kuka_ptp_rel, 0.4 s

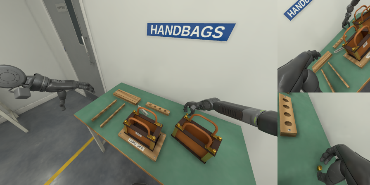R joints 87 50 -114 68 97 -26 2, 604 -367 825, 0 0 -100, 97 26 0, 28, tips 15 26 124, 24 68 125, 6 68 125, -10 40 66, -21 39 60. L joints 124 84 -107 114 112 -57 -17, 419 309 1102, 12 -13 -98, -70 70 -17, 96, tips 16 25 115, 21 -120 115, 4 -120 117, -13 -121 113, -28 -116 93. Torso joints 304. Base. Camera 96 4 1409, 79 4 -61, 4 -100 0

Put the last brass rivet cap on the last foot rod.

R: PTP_REL {A1 -1.16, A2 -0.38, A3 0.41, A4 -0.83, A5 0.28, A6 0.61, A7 -0.64}
R: GRIP(26.3)
R: SET_thumb({thumb_x 0.3, thumb_y 1.5, thumb_z -0.5})
R: SET_index({index_x -0.3, index_y -1.8, index_z -0.5})
R: SET_middle({middle_x 0.0, middle_y -1.6, middle_z 0.0})
